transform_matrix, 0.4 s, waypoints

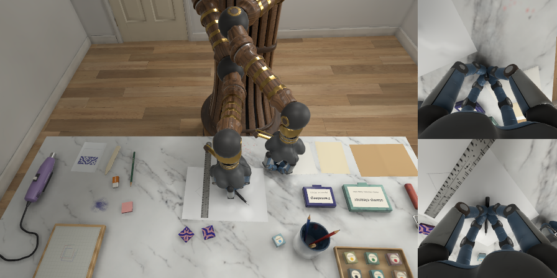R 849 -85 20, -3 6 -100, 1 100 6, 4, tips 0 -12 176, 12 1 177, 0 12 177, -13 -3 176. L 760 94 21, 0 -1 -100, -93 -37 0, 5, tips 0 13 178, 17 0 176, 0 -12 178, -10 0 178. Camera 1258 -102 852, -60 -7 -80, -5 100 -6
right matrix: -0.999 0.006 -0.032 0.849 0.004 0.998 0.060 -0.085 0.032 0.060 -0.998 0.020; gripper: 0.004; thumb: 0.000 -0.012 0.176; index: 0.012 0.001 0.177; middle: 0.000 0.012 0.177; ring: -0.013 -0.003 0.176
left matrix: 0.368 -0.930 0.001 0.760 -0.930 -0.368 -0.005 0.094 0.005 0.001 -1.000 0.021; gripper: 0.005; thumb: 0.000 0.013 0.178; index: 0.017 0.000 0.176; middle: 0.000 -0.012 0.178; ring: -0.010 0.000 0.178

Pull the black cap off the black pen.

right matrix: -0.999 0.006 -0.031 0.849 0.004 0.998 0.060 -0.085 0.032 0.060 -0.998 0.020; gripper: 0.008; thumb: 0.000 -0.017 0.177; index: 0.016 0.000 0.177; middle: 0.000 0.016 0.177; ring: -0.017 0.000 0.177
left matrix: 0.368 -0.930 -0.007 0.760 -0.930 -0.368 -0.008 0.094 0.005 0.009 -1.000 0.021; gripper: 0.006; thumb: 0.000 0.014 0.178; index: 0.018 0.000 0.176; middle: 0.000 -0.013 0.178; ring: -0.011 0.000 0.178
